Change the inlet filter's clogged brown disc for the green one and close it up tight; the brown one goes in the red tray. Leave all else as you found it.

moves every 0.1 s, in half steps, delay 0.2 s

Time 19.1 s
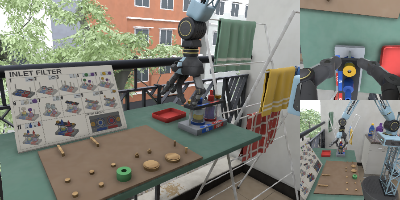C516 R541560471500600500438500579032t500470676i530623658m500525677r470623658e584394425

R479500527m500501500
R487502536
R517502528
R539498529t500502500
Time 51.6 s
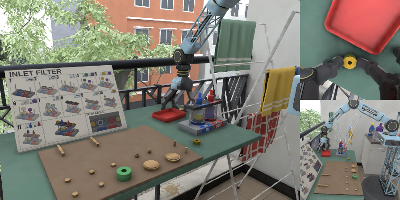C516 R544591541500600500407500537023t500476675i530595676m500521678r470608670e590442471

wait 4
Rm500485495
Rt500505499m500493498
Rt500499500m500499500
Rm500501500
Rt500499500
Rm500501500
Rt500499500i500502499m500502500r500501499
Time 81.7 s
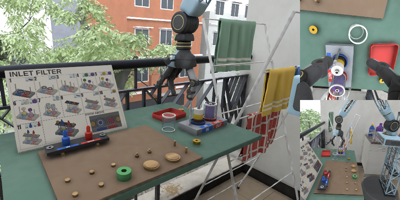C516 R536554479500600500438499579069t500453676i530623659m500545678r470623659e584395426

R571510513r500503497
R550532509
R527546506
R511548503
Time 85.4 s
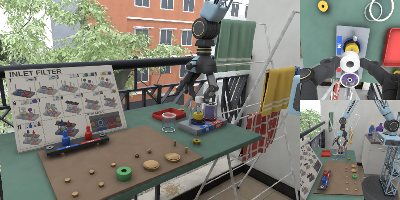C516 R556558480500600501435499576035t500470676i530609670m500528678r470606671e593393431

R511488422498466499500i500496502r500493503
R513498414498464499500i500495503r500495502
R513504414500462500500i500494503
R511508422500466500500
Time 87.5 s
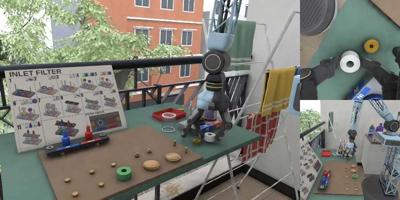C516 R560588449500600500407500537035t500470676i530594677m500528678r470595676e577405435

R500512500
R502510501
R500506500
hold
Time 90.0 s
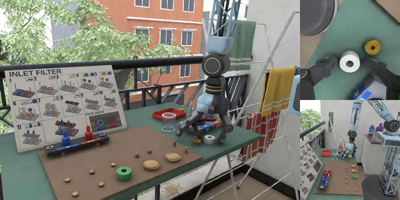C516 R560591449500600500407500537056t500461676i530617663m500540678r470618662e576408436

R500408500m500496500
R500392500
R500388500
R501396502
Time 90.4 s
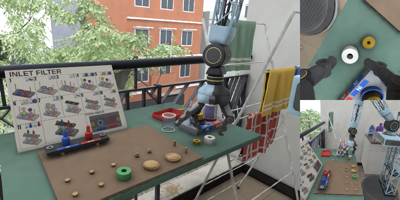C516 R560580449500600500407500537054t500461676i530625657m500539678r470624657e583399431

R499414510498504499500
R494438525498512499500
R491466550498522499500
R490484568501530498500
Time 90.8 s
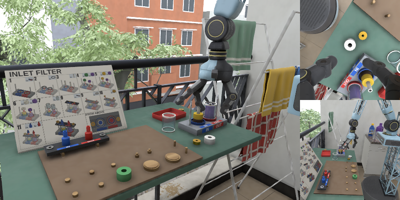C516 R560559450500600500407499538053t500461676i530625657m500537678r470624657e598385419

R488494582501536498500
R487498586500538500500
R488504582500536500500
R490514576500532500500
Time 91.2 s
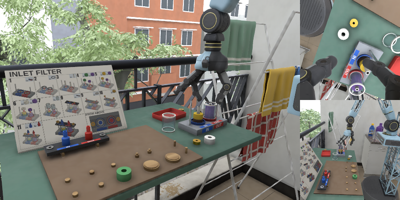C516 R558554462500600500417500555053t500461676i530625657m500537678r470624657e599385420

R489526570502530501500
R492536560502526501500
R497540539502516501500
R497532518502508501500
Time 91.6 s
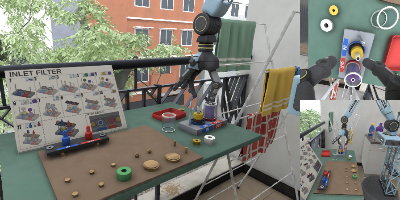C516 R556557478500600499432501573053t500461676i530625657m500537678r470624657e596391428

R498518506
hold
hold
hold
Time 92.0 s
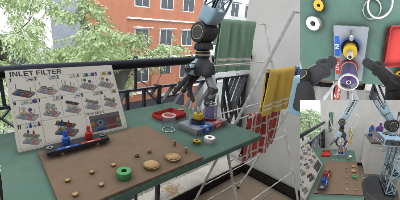C516 R555563483500600500438500579053t500461676i530625657m500537678r470624657e592396434

R501520498
R501544498
R500562500
R500562500
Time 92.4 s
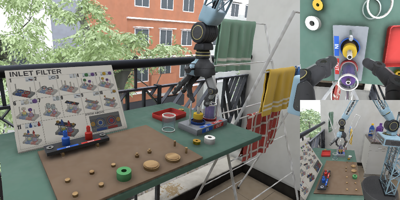C516 R555564483500600500438500579053t500461676i530625657m500537678r470624657e592396434

R501552498
R500536500
R500518500
hold
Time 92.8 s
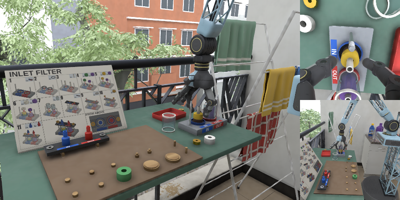C516 R555576483500600500438500579053t500461676i530625657m500537678r470624657e587404440

hold
R500500500
hold
hold
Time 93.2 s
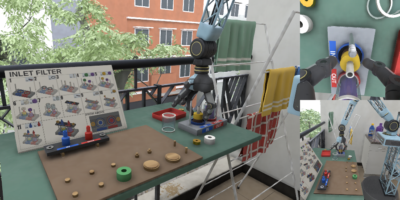C516 R555579483500600500438500579053t500461676i530625657m500537678r470624657e586405442

Rt500502500m500498500
Rt500506500m500495500
Rt500509500m500492500
Rt500506500m500494500
Rt500506500m500495500
Rt500501500m500499500
Rt500505498i500498501m500494498r500499501
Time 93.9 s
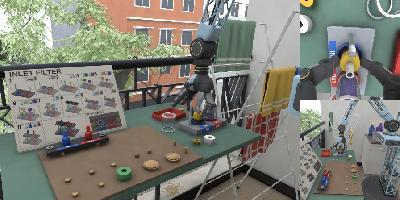C516 R555579483500600500438500579040t500468676i530625657m500531678r470624657e586406442

Rt500509497i500494505m500487496r500493506
R500496500t500512496i500493506m500482494
R500476500i500492506r500492506
R500450500t500511497i500492506m500482495r500492506
R500420500i500492506r500492506
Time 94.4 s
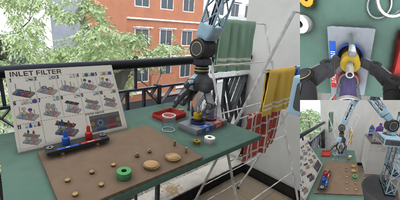C516 R555578483500600500438500579036t500470675i530620661m500529677r470620661e586405442

R500404500i500492505r500492505
R495410496i500492505r500492505
R488428490i500492505r500492505
R469456478i500492505r500492505
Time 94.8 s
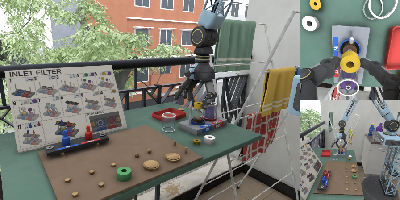C516 R555564483500600501438499579036t500470675i530611668m500529677r470611668e591396434

R450478466i500492505r500492504
R431492452
R422500445
R428508449i500499500r500496502
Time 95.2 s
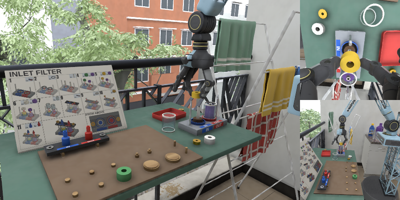C516 R549554479500600500438499579036t500470675i530601674m500529678r470601674e593391426

R436522456
R438540456
R433558453i500498501
R426566448
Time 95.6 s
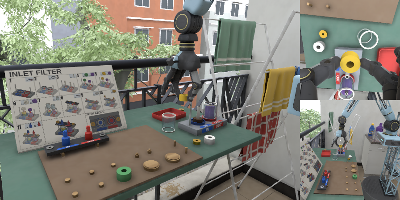C516 R535555469500600500438500579036t500470675i530598675m500529678r470596676e584392422

R426568448
R431564450
R439562454
R453560467
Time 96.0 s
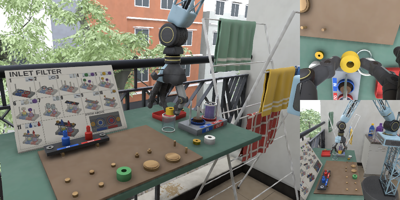C516 R521568459501600500438500579036t500470675i530596676m500529678r470595677e570401421

R473558479
R490550493
R499540498
R500524500
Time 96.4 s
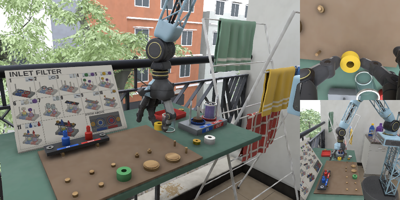C516 R511581451501600500438500579036t500470675i530596676m500529678r470595677e558411420

hold
hold
hold
R502502499
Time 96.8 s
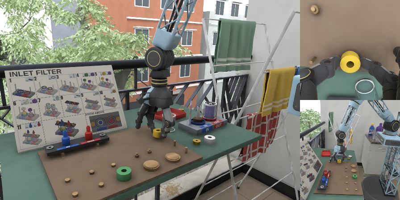C516 R510586451500600500438500579036t500470675i530596676m500529678r470595677e556415422

R502506499
R502510499
R500512500
R500512500
R500508500
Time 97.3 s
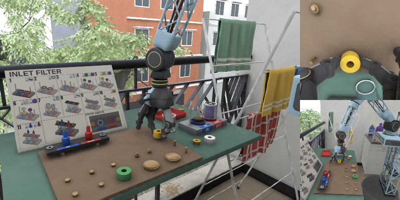C516 R511587451500600500438500579036t500470675i530596676m500529678r470595677e555415422

R500506500
hold
hold
hold
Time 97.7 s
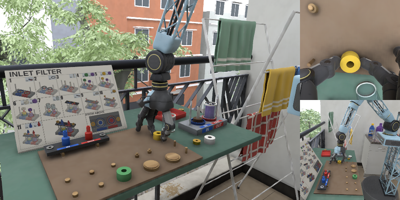C516 R511589451500600500438500579036t500470675i530596676m500529678r470595677e554417422

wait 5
Rt500507498m500489497
Rt500501500m500498500
Rt500499500m500501500
hold
Rt500499500m500501500
Rt500499500m500501500
Rt500496500m500504500
Rt500492500i500513493m500507500r500514493
Rt500491500i500517490m500508500r500522487
Rt500492500i500517490m500507500r500522486
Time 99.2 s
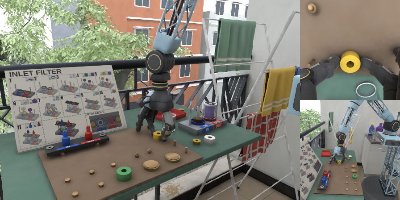C516 R511589451500600500438500579040t500468676i530596676m500531678r470595677e554417422

Rt500497500i500515489r500517488
Ri500514489r500512490
Rt500503500i500510492m500496500r500507494
Rt500508499i500501500m500489499r500498502
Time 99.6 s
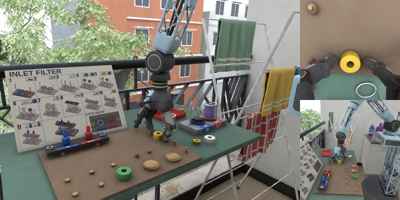C516 R511589451500600500438500579055t500459676i530614666m500538677r470617663e554417422

Rt500512498i500492506m500482497r500492506
Rt500512498i500493506m500483497r500493506
R500492500t500496501i500505496m500507502r500504496
R502472501t500493501m500511502
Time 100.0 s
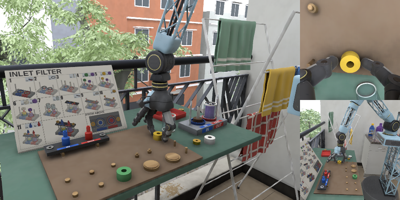C516 R511589451500600500438500579041t500465675i530620661m500530677r470620661e554417422

R502456501m500512502
R500454500m500505501
R500468500t500499500m500501500
R500484500m500498499
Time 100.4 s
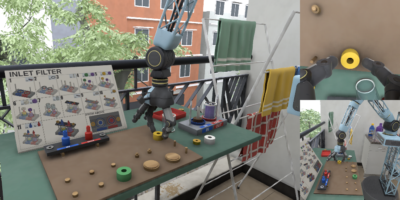C516 R511585451500600500438500579051t500462676i530624658m500536678r470623658e557413421

hold
Rm500499500
hold
hold
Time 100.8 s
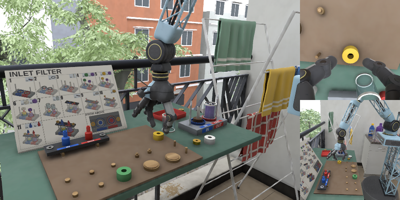C516 R511580451500600500438500579052t500461676i530625657m500536678r470624657e559410420

Rt500495502m500505501
Rt500481506m500519504
Rt500463505m500540503
Rt500454499m500544499
Rt500463496m500531497
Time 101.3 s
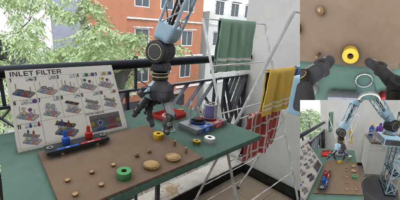C516 R511580451500600500438500579063t500456678i530625657m500542680r470624657e558410420

Rt500477495m500519496
hold
Rt500495498
R500498500t500499499m500500499
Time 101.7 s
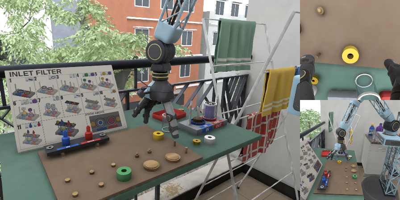C516 R511580451500600500438500579150t500412678i530625657m500585680r470624657e558410420

R500482500t500503499m500496499
R500460500t500507499m500492499
R501442502t500509499m500491500
R505436504t500510499m500490500
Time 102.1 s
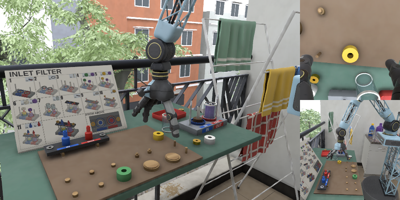C516 R511578451500600500438500579152t500410677i530625657m500586678r470624657e559410419

R519440514t500510500m500490500
R536450526t500508500m500489500
R556454538t500507500m500489500
R567452547t500506500m500489500
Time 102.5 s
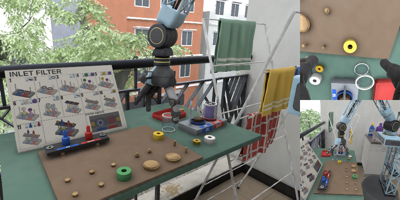C516 R513566453500600500438499579128t500422676i530625657m500574678r470624657e566402416

R569452550t500506500m500488500
R567456547t500507499m500488500
R565466547t500508499m500488500
R571474549t500509499m500488500
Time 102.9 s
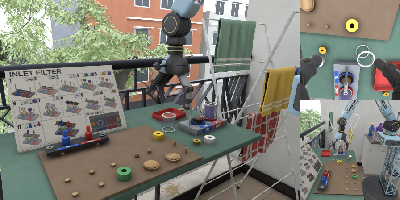C516 R524558461499600500438499579111t500428676i530625657m500562678r470624657e577395418

R578480555t500509500m500488495
R578480559t500509500m500488490
R576482554t500510500m500489485
R567488547t500510500m500496492
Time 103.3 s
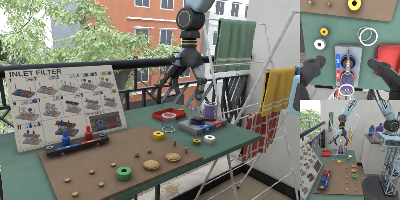C516 R540551472500600500438500579083t500438676i530625657m500545676r470624657e588390421

R554502537t500510499m500496492
R539522529t500510494
R524544518t500511490m500497496
R510558507t500511485
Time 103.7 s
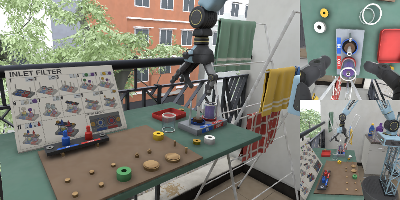C516 R553550481500600500438500578064t500449675i530625657m500536663r470624657e596389425

R502556501t500509491m500498499
R500544500t500504501i500498502m500495498r500497503
R500524500t500497502i500500499m500501500r500501500
Rt500500496m500501500
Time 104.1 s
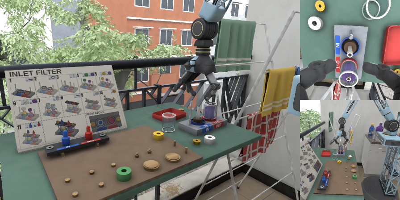C516 R555561483500600500438500579048t500463662i530625657m500534660r470624657e593394432

Rt500501497i500500499m500499500r500500499
Rt500501496i500505496m500501500r500499500
Ri500505496r500502498
R500508500t500500498
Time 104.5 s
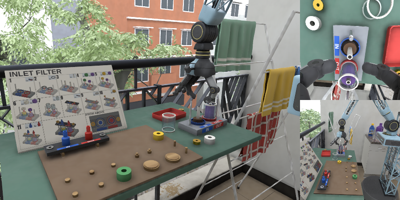C516 R555563483500600500438500579047t500463661i530620661m500533660r470624658e592396433

R500526500r500505496
R500550500r500505496
R500572500t500500499r500503497
R501580498r500501499
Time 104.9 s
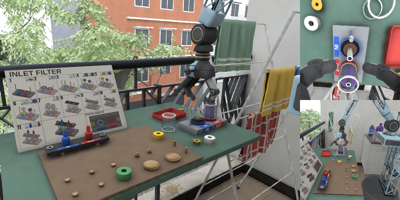C516 R555565483500600500438500579048t500463659i530625657m500534660r470622659e591397434

R501574498
R500558500r500502498
R500542500
R500528500
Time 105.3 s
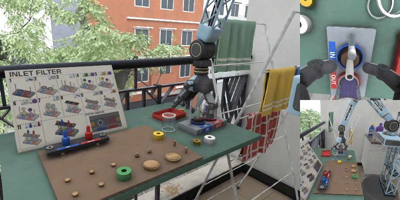C516 R555581483500600500438500579047t500463658i530625657m500534660r470623658e585406442

hold
R500504500
hold
hold
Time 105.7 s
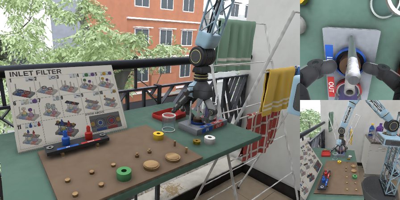C516 R555586483500600500438500579047t500463658i530625657m500534660r470623659e583411445

Rt500501500m500499500r500502498
Rt500504500m500496500
hold
Rt500504500m500495501
Rt500504500m500496501
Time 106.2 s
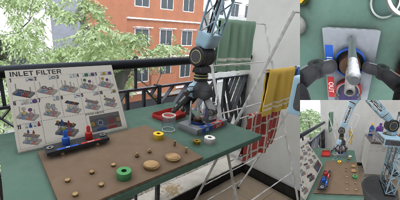C516 R555586483500600500438500579044t500465658i530625657m500532660r470622659e583411445

Rt500506500m500495500
Rt500502499i500499501m500498499r500502498
Rt500503498i500496503m500494497r500499500
R500498500t500505497i500493506m500490495r500495504
R500480500i500493506r500493506
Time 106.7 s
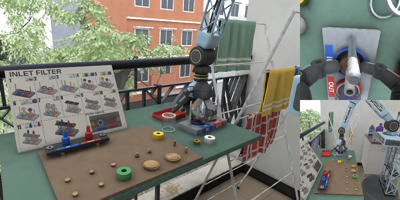C516 R555586483500600500438500579037t500469658i530625657m500529661r470622660e583411445

R500454500t500506498i500492506m500490497r500494505
R500424500i500492506r500495503
R500404500t500506498i500492506m500491497r500495503
R499404504i500492505
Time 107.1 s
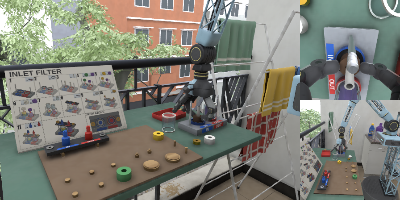C516 R555582483500600500438500579036t500469657i530617663m500528659r470613666e584408443

R496418505i500492505
R486444519i500493504r500504497
R473468534498498499500i500492504r500505497
R458500550498496499500
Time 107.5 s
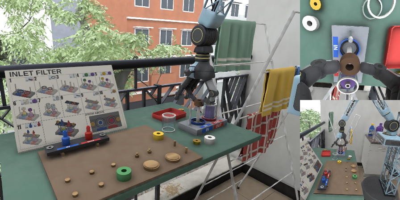C516 R555564483500600501438499579036t500469658i530607670m500528660r470603673e591397434

R448526562498496499500i500494503
R441542570500496500500i500494503
R435546577502496501500
R435548578502494501500
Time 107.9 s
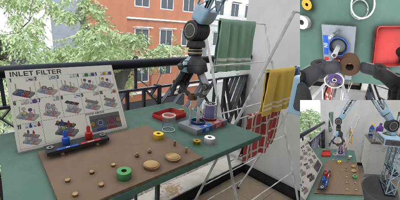C516 R547562492500600499437500577036t500469658i530599674m500528660r470607671e589400437

R435548578502494501500
R440546574
R447540564502496501500
R462538543
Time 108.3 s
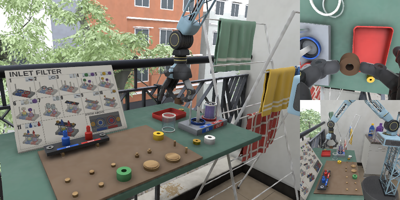C516 R534572508501600499434501575036t500469658i530595676m500528660r470608671e581415448

R478536525
R493524510
hold
R500500500
